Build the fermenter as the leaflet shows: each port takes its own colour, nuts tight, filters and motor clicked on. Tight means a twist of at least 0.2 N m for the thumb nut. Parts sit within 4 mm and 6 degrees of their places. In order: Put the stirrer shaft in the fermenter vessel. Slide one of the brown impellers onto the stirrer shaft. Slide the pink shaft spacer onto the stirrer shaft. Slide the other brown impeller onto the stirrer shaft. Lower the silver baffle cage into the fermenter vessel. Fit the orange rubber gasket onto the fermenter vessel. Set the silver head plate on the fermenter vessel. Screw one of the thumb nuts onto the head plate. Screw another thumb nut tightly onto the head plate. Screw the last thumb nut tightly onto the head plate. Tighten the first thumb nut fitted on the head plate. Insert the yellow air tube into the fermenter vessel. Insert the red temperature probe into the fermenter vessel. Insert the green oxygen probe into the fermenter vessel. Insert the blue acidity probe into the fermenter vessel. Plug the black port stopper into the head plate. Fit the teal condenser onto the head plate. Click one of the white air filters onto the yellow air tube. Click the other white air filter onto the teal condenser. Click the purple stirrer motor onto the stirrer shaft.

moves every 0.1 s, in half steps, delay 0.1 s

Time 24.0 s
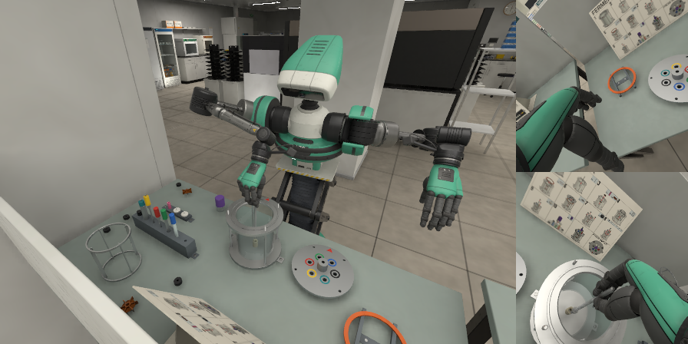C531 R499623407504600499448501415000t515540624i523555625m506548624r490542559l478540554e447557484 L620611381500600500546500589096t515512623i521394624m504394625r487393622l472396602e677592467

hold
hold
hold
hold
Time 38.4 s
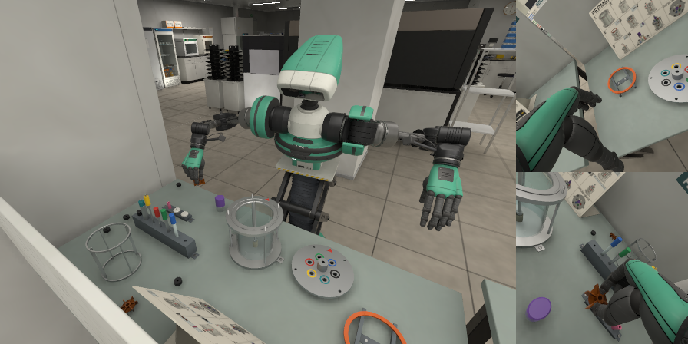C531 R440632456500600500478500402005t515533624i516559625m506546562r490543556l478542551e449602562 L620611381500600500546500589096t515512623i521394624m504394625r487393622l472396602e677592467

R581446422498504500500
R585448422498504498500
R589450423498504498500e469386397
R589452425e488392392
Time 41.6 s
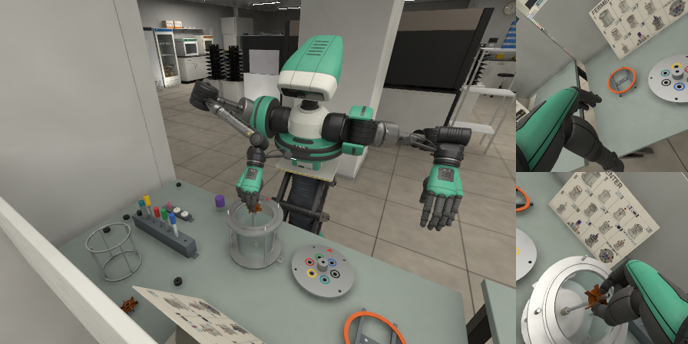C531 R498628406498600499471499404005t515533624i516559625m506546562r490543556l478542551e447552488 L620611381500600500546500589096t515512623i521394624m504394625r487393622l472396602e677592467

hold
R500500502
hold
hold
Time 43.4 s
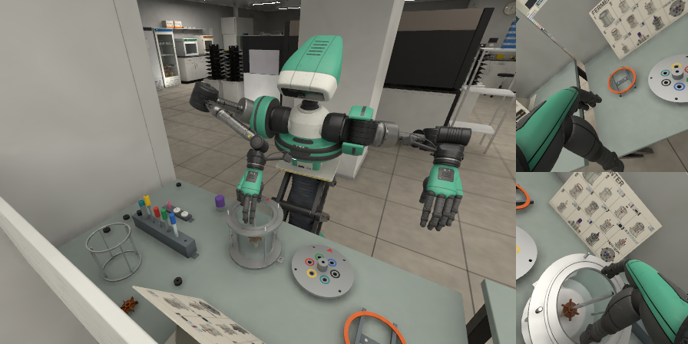C531 R497629406498600499471499404096t516488623i524606624m506606625r490541565l479539560e447553487 L620611381500600500546500589096t515512623i521394624m504394625r487393622l472396602e677592467

R500480500t499511501i500493501m500492500
R500456500t500515501i500488501m500488500e500488512
R498444502t500512500i500486500m500488500e500484518
R496448503500502500500t500511500i500488500m500488500e500484518
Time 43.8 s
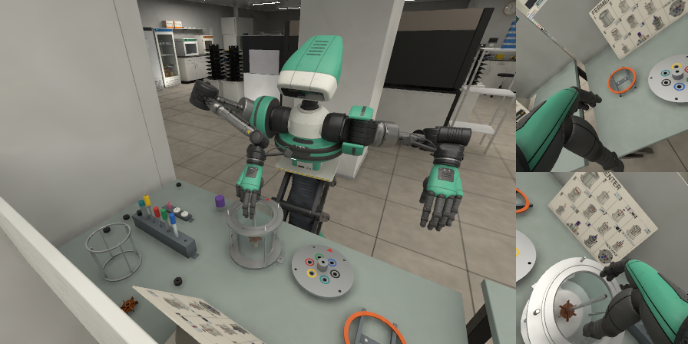C531 R497624406498600499471499404080t515501625i524595626m506597625r490541566l479539560e447552488 L620611381500600500546500589096t515512623i521394624m504394625r487393622l472396602e677592467

R480466514500504500500t500512500i500489500m500488500e492492527
R458486525500506502500t500514500i500487500m500488500e478506542
R430502539500508502500t500513500i500488500m500488500
R411506549500510500500t500509500i500489500m500488500
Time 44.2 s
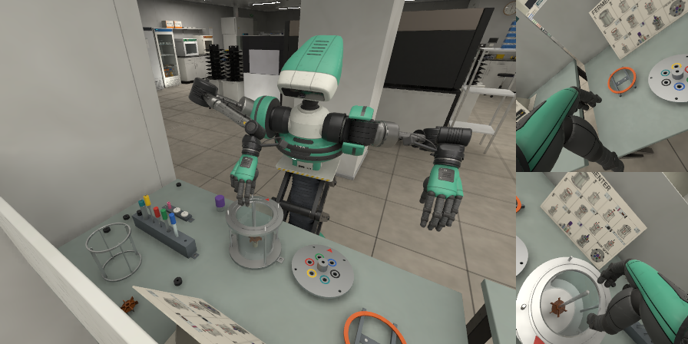C531 R491618410497600499468498405050t515516625i524579625m506582625r490541566l479539560e445550495 L621611381500600500546500589096t515512623i521394624m504394625r487393622l472396602e677592467

R400512557500512500500t500502500i500495500m500494500
R395514561500512500500t500502500i500496500m500495500
R393516563500512502500m500499500e471566609
R391518560498514502500t500500499
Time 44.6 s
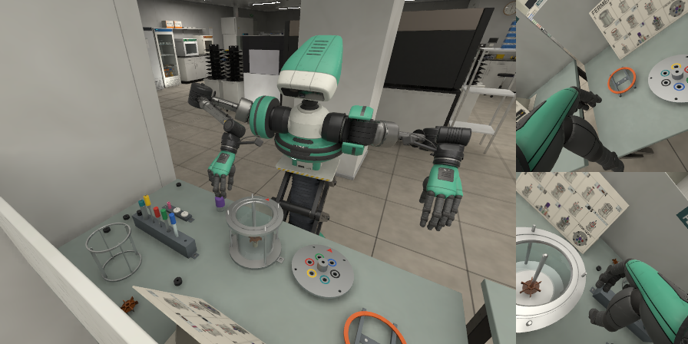C531 R470620422498600498460498408035t515522625i524571625m506572625r490541566l479539560e437558515 L620611381500600500546500589096t515512623i521394624m504394625r487393622l472396602e677592467

R391522560500516502500t500502500i500498500m500499500
R393524561500518502500t500501500i500500499m500498500
R395532561500520502500i500501500
R395538559498522502500i500501500
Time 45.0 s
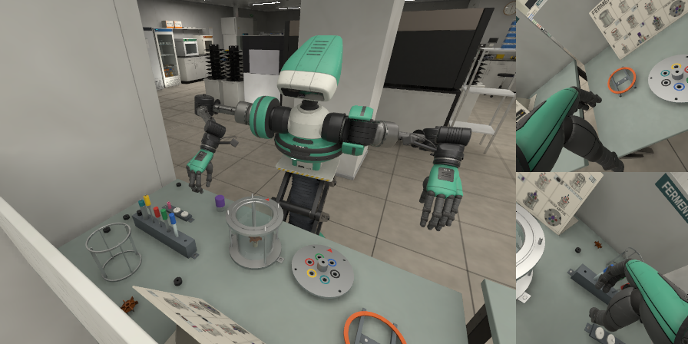C531 R447625434497600497450496414032t515523624i524570625m506571625r490541566l479539560e435574537 L620611381500600500546500589096t515512623i521394624m504394625r487393622l472396602e677592467

R397544559498520500500
R398548557498520500500e530562560
R400552555500518502500e530548550
R402554556500516502500e529538542
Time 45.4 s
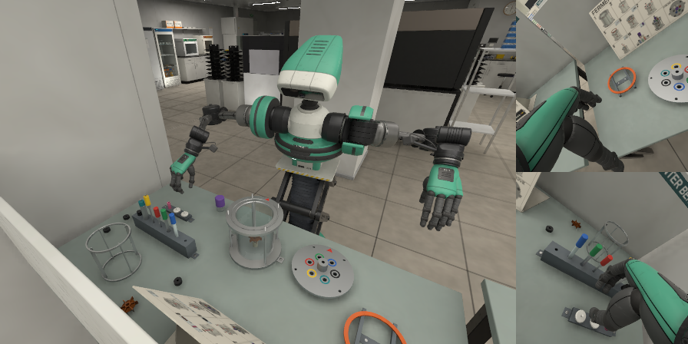C531 R425635446497600496437495422032t515523624i524571625m506570625r490541566l479539560e440590552 L620611381500600500546500589096t515512623i521394624m504394625r487393622l472396602e677592467

R404554554498514502500e526532532
R408552552498512502500
R421548546500510502500
R439540536500510502500
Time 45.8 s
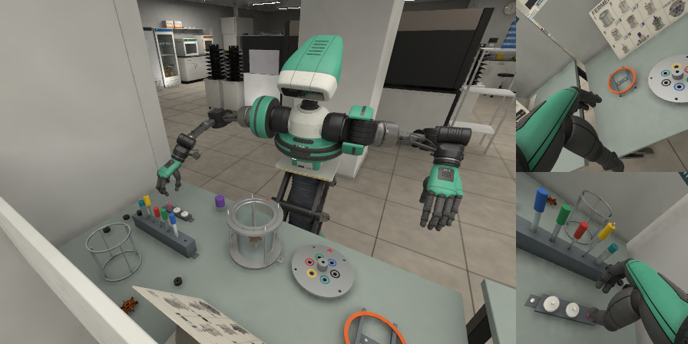C531 R405646458496600495430494428032t515523624i524570625m506570625r490541566l479539560e446597559 L620611381500600500546500589096t515512623i521394624m504394625r487393622l472396602e677592467

R463532521
R483530508498504500500
R496520501
hold
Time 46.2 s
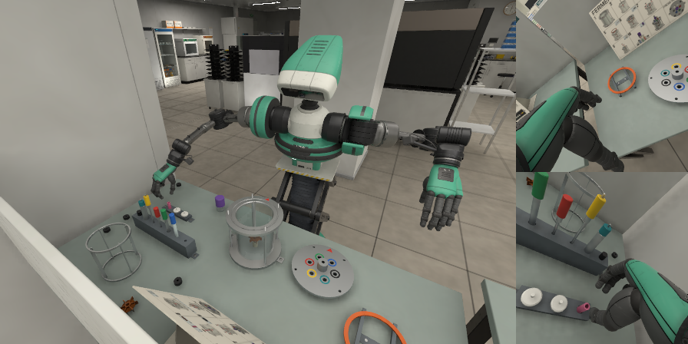C531 R398654461496600495428493431032t515523624i524570625m506570625r490541566l479539560e447599561 L620611381500600500546500589096t515512623i521394624m504394625r487393622l472396602e677592467

hold
R501516504
R501536506
R501548504e496494497
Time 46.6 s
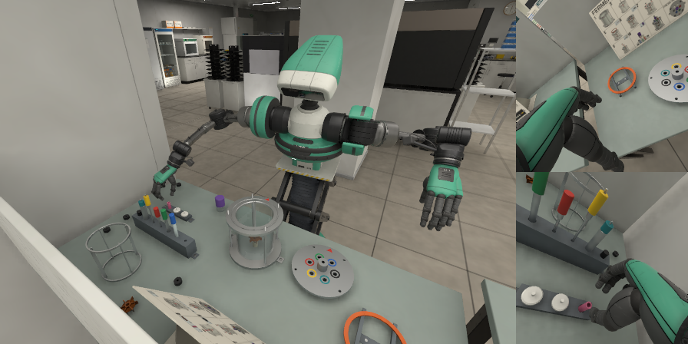C531 R398656462495600495427493432032t515523624i524570625m506570625r490541566l479539560e447599561 L620611381500600500546500589096t515512623i521394624m504394625r487393622l472396602e677592467

R502548502
R502544502
R502534500
R500520500
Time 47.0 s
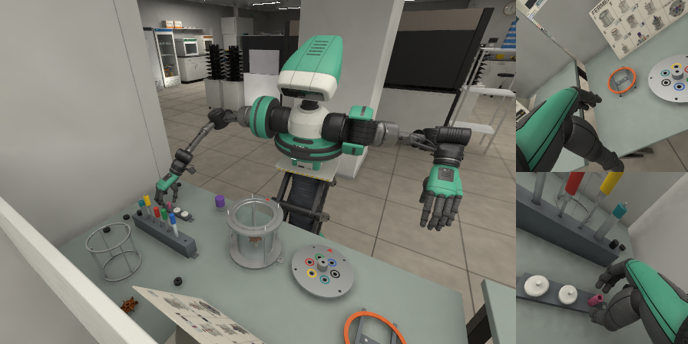C531 R398666463495600495427493432032t515523624i524570625m506570625r490541566l479539560e446598560 L620611381500600500546500589096t515512623i521394624m504394625r487393622l472396602e677592467

hold
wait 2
Rt500505500i500496500m500495500
hold
Rt500505500i500496500m500495500
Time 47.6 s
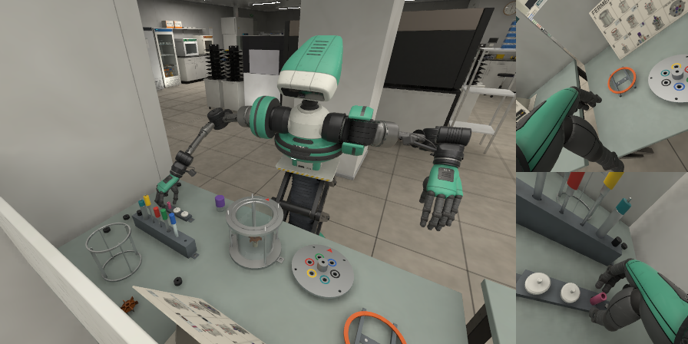C531 R398668463495600495427493432030t515524624i524570625m506569625r490541566l479539560e446598559 L620611381500600500546500589096t515512623i521394624m504394625r487393622l472396602e677592467

Rt500504500i500495500m500495500
Rt500504500m500495500
Rt500504500i500495500m500495500
Rt500504500i500495500m500495500
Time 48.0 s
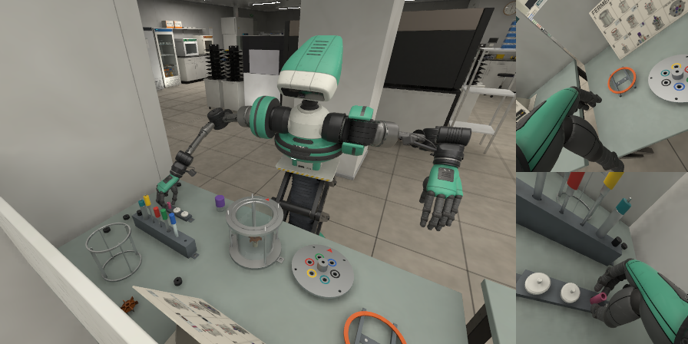C531 R398668463495600495427493432018t515530624i524564625m506562625r490541566l479539560e446598559 L620611381500600500546500589096t515512623i521394624m504394625r487393622l472396602e677592467

Rt500504500i500495500m500495500
Rt500504500i500495500m500495500
Rt500505500i500495500m500495500
Rt499500500i500495500m500500499
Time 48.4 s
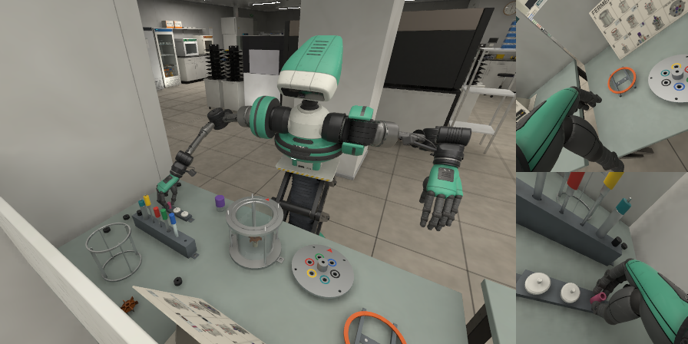C531 R398668463495600495427493432008t516534625i524558625m506557626r490541566l479539560e446598559 L620611381500600500546500589096t515512623i521394624m504394625r487393622l472396602e677592467

Rt500503499i500499499m500498499
Rt500508497i499498498m500496498r500500499l500500499
Rt501514495i499496498m500493497r500500497l500500497
Rt501512497m500494498l501500497
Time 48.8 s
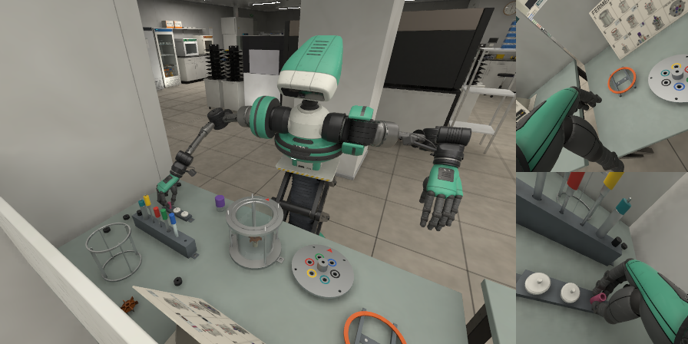C531 R398668463495600495427493432006t515535625i524556625m506556625r490541565l479539560e446598559 L620611381500600500546500589096t515512623i521394624m504394625r487393622l472396602e677592467

Rt501510497r500500497
Ri498495498m499494497r500500497l501501497e510526503
Re517544506
Rr500500497l500500498e520552503
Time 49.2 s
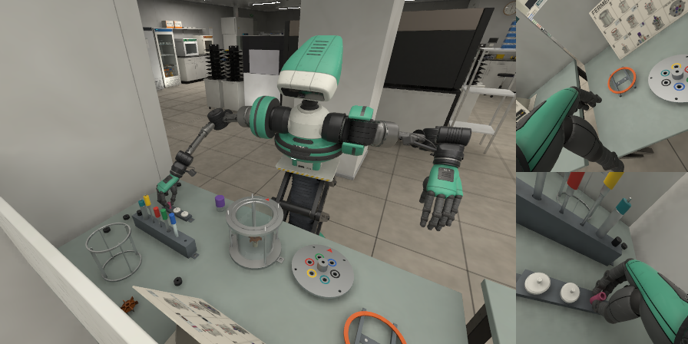C531 R398668463495600495427493432005t516536624i524556625m507556626r490541562l479539556e446600560 L620611381500600500546500589096t515512623i521394624m504394625r487393622l472396602e677592467

R502500502m500495498r499500497l500500498e522554501
Re527560497
R500500500e529564492
Rr500501498l500501498e530564488
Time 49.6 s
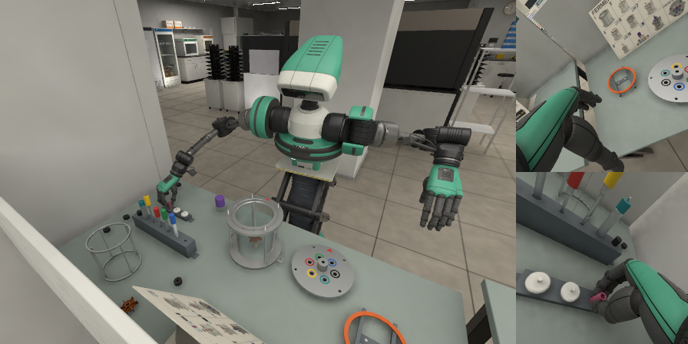C531 R398668463495600495427493432005t516536624i523556625m506555625r490540558l479540553e451612560 L620611381500600500546500589096t515512623i521394624m504394625r487393622l472396602e677592466

Re533566482
Re535564478
R502484500e520538485
R502468500r500502499l500501499e503510494
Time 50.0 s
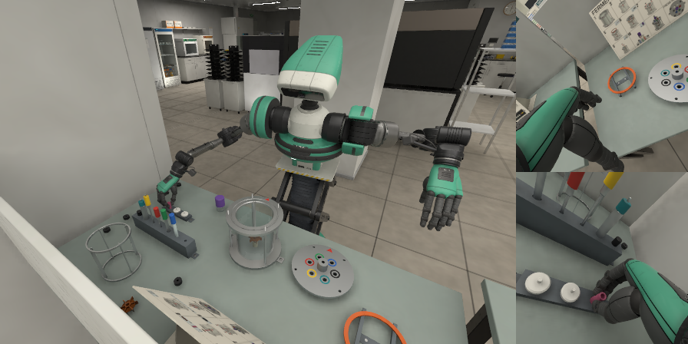C531 R398667463495600495428493431005t516536624i523556625m507555626r490541556l478541551e458625557 L620611381500600500546500589096t515512623i521394624m504394625r487393622l472396602e677592467

R511456495
R520454488
R537444479
R555432469
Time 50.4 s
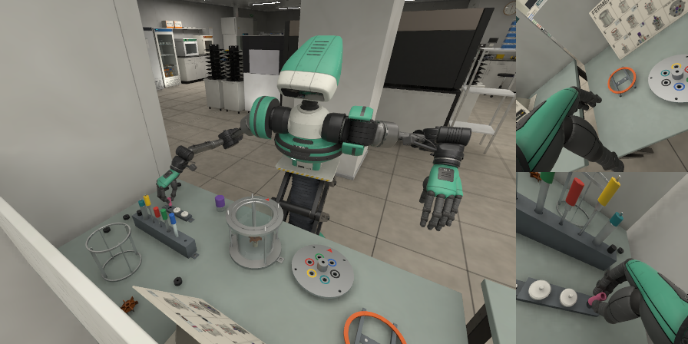C531 R401660461495600495427493432005t516536624i523556625m507555626r490543556l478542551e458626556 L620611381500600500546500589096t515512623i521394624m504394625r487393622l472396602e677592466

R570424461
R579422454t501512496m499493497
R587426451t501514495i499494498
R592434448
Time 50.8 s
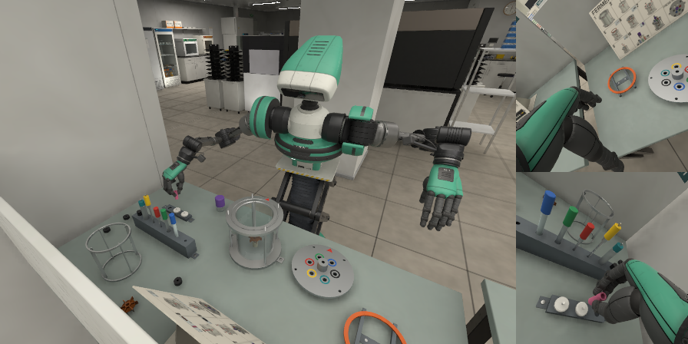C531 R414644454495600495427492432005t516536624i523556625m506555625r490543556l478542551e453623552 L620611381500600500546500589096t515512623i521394624m504394625r487393622l472396602e677592466

R594444446i499493498
R594450446m500493496e448450439
R590456447e457464426
R587460449500500498500
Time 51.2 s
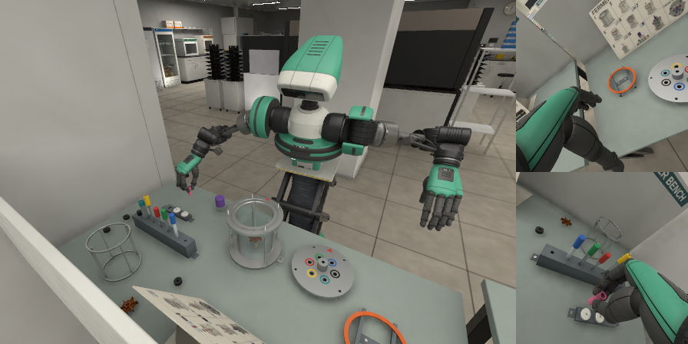C531 R434632443494600495427493432004t516537624i524556625m506555626r490543556l478542551e443615541 L620611381500600500546500589096t515512623i521394624m504394625r487393622l472396602e677592466

R590462445
R596458442
R601456441e508506364
R598456442e500468375
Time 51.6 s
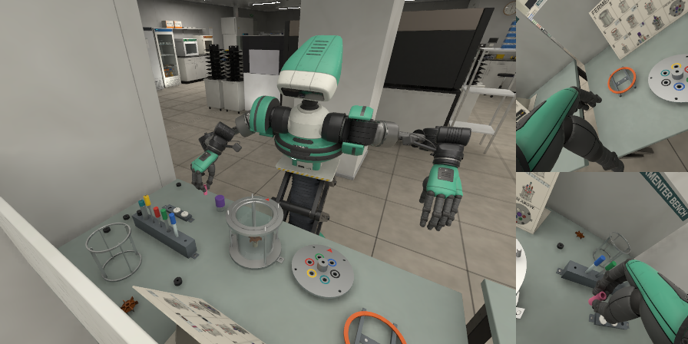C531 R453623431495600495427493432004t516537624i524556625m506555625r490543556l478542551e440618518 L620611381500600500546500589096t515512623i521394624m504394625r487393622l472396602e677592467

R596456444e490424392
R594456444e491394402
R594456444e504384406
R594458444e522394408
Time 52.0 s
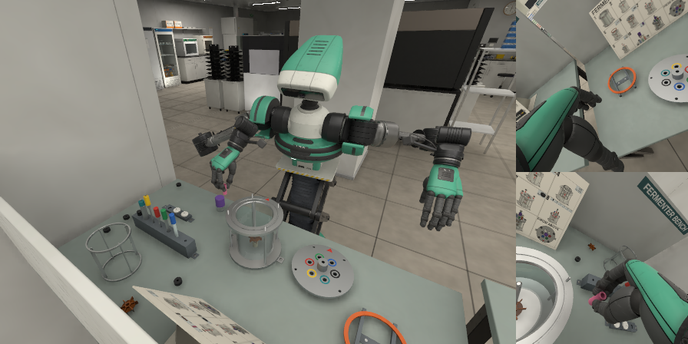C531 R474614419494600496427493432004t516537624i524556625m506555625r490543556l478542551e440604493 L620611381500600500546500589096t515512623i521394624m504394625r487393622l472396602e677592467

R592458446e538408412
R581464454e542430429
R563476464e537452448
R539496479e522474473
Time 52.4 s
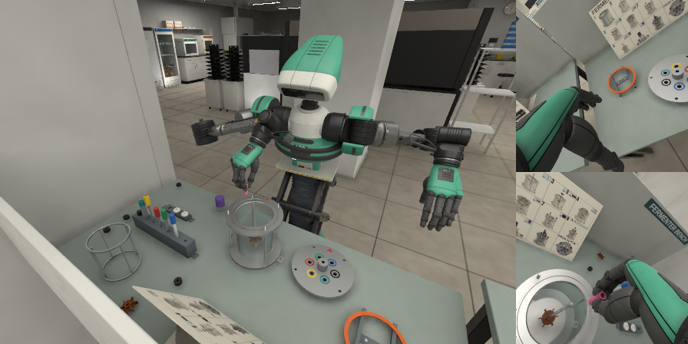C531 R493606408494600496427493432004t516537624i524556625m506555625r490543556l478542551e447584474 L621611381500600500546500589096t515512623i521394624m504394625r487393622l472396602e677592467

R517512490e507492491
R504512497t500509497i499495498m500495498e500498500
R500504500
hold
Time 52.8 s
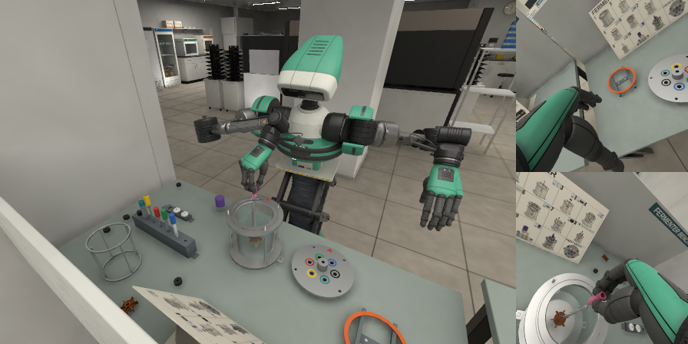C531 R498607405495600496427493432004t516536624i524556625m506555625r490543556l478542551e450581471 L620611381500600500546500589096t515512623i521394624m504394625r487393622l472396602e677592467

hold
R497512504499500496500e491496511
R495524509497500494500e483490522
R493524509e485494518
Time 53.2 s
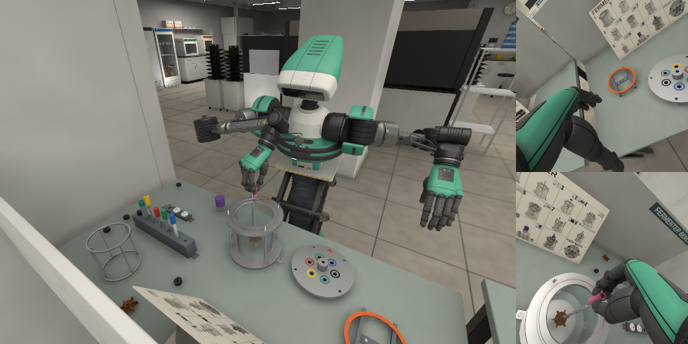C531 R498608405496600495427494432005t516536624i524556625m507555625r490543556l478542551e449580472 L621611381500600500546500589096t515512623i521394624m504394625r487393622l472396602e677592467

R497518504e493492509
R500518500e497492504
R500516498e497488506
R500522500e497486506
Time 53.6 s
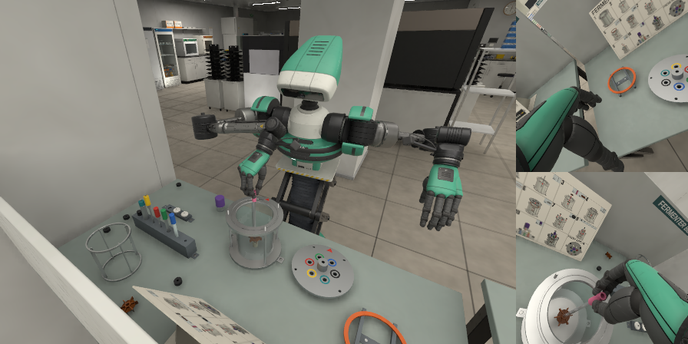C531 R498613406498600494427494432005t516536624i524556625m507555625r490543556l478542551e447579474 L620611381500600500546500589096t515512623i521394624m504394625r487393622l472396602e677592467

R500528502e497486506
R500532502e497498504
R500532500e498508502
R500534500
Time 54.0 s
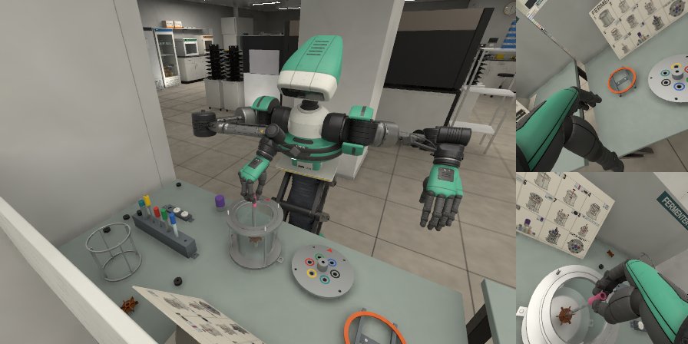C531 R498619406498600494427494432005t516536624i524556625m507555625r490543556l478542551e447577475 L620611381500600500546500589096t515512623i521394624m504394625r487393622l472396602e677592467

R500534500
R500532500
R500530500
R500518500
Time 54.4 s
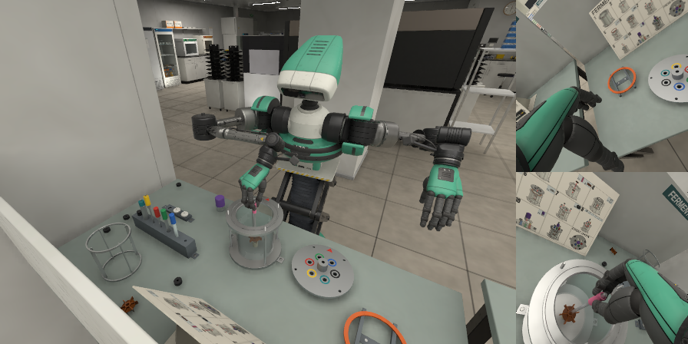C531 R498626406498600494427494432005t516536624i524556625m507555625r490543556l478542551e447580475 L620611381500600500546500589096t515512623i521394624m504394625r487393622l472396602e677592467

hold
hold
hold
Rt501508498i499498500m499496498
Rt500497501i499510502m499491491r500500501
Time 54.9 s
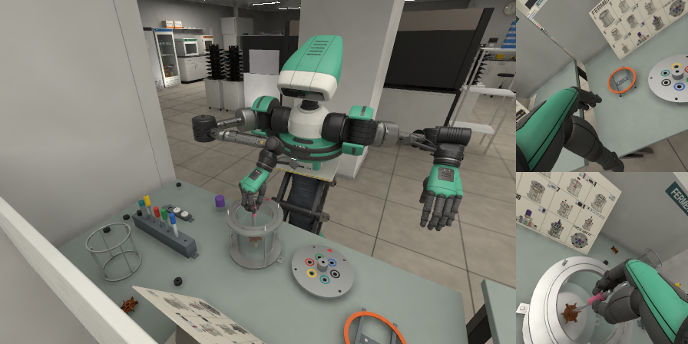C531 R498628406498600494427494432005t516536624i524556625m507555625r490543556l478542551e446581475 L620611381500600500546500589096t515512623i521394624m504394625r487393622l472396602e677592467

Rt500479503i497530503m498486475r500498502l500499501
Rt498462501i494540500m499487460r500498506l501498503
Rt499460498i495533498m500495463r500499506l501497505
Rt500473496i495522495r500499504l500500506
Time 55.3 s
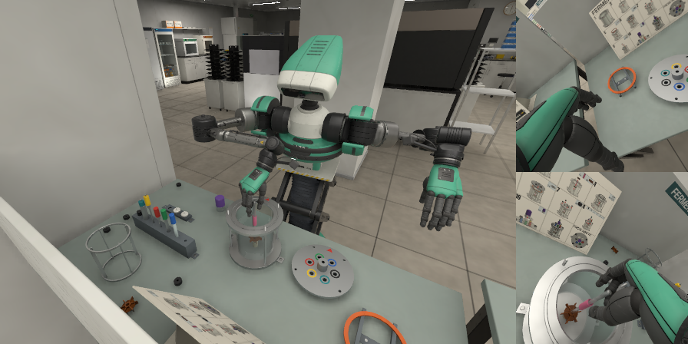C531 R498628406498600494427494432030t515517627i522583629m505541599r490541558l478541552e446581475 L620611381500600500546500589096t515512623i521394624m504394625r487393622l472396602e677592467

Rt500485497i496511497m501501492r500500502l500500505
Rt500493498m501502496r500500502
Rm501502497r500500502l501499502
Rm500502497r500500502
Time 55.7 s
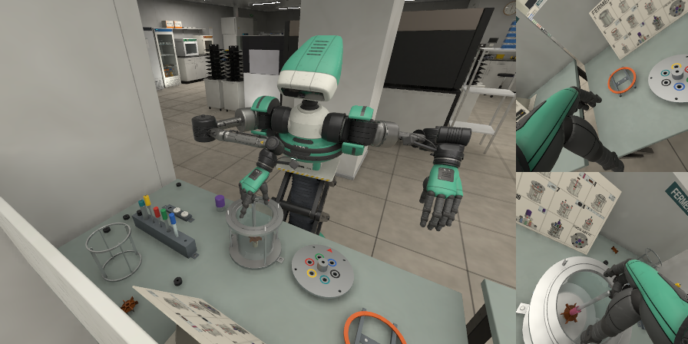C531 R498628406498600494427494432070t515489623i516604624m506542577r490541563l478540558e446581475 L620611381500600500546500589096t515512623i521394624m504394625r487393622l472396602e677592467

Rr500500502
hold
R500496500t500508502i499492502r500499501
R500478500t500514502i499487502
R500458502t500516501i500484501
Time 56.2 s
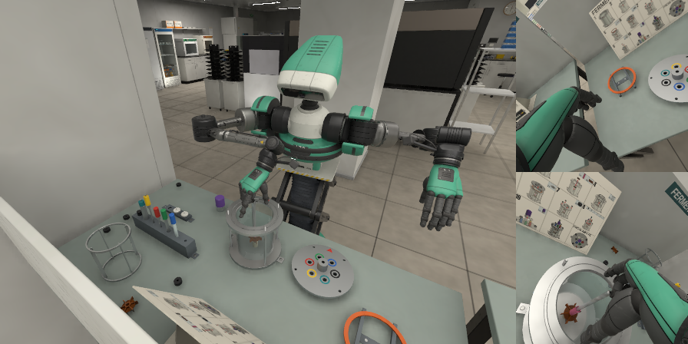C531 R498628406498600494427494432066t515491624i515601625m506544574r490540566l479539559e446581475 L620611381500600500546500589096t515512623i521394624m504394625r487393622l472396602e677592467

R500446502t500512500i500489500
R498448502t500510500i500490500e502472502
R488460502t500512500i500489500
R473470507502502500500t500504500i500498500
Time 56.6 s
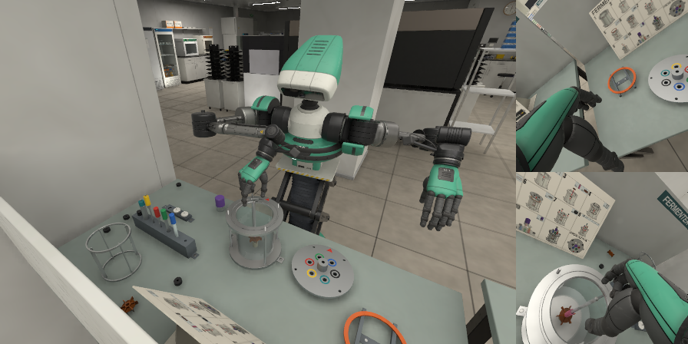C531 R497617407498600494427494432041t515508625i515585626m506544574r490540566l479539559e447577475 L620611381500600500546500589096t515512623i521394624m504394625r487393622l472396602e677592467

R450482512502506498500t501508499i501494499m500500498r500501498l500501499
R429486517502508498500t500501500i500497500m500499500r499500500l500500501
R412490523500508498500t500503500m500500501r500500501l500500501
R402492523500506500500t500503500i500496500m500500501r500500501l500500501e462502578
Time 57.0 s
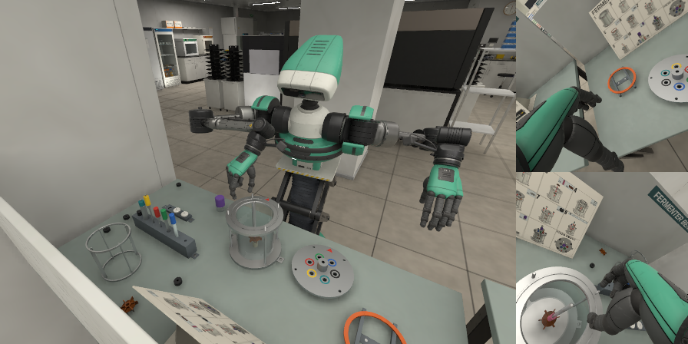C531 R485613409498600496424496435031t515515624i515578625m506543573r490540565l479539559e442576482 L620611381500600500546500589096t515512623i521394624m504394625r487393622l472396602e677592467

R404494524t501509499i501490499m500500498r500501498l500501498e470500575
R417496519t500501500i500501500m501500500r499500500l501500500e477504566
R437496516500502500500i500503500m500500501r500500501e486506549
R454498512l500500501e492504533
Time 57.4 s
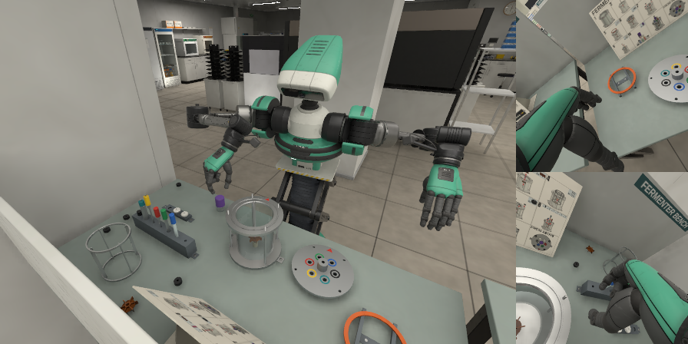C531 R466612414499600496423496437024t516519624i515574625m506543573r490540565l479539559e435576498 L620611381500600500546500589096t515512623i521394624m504394625r487393622l472396602e677592467

R475498507t500498500
Rt500499500
hold
hold
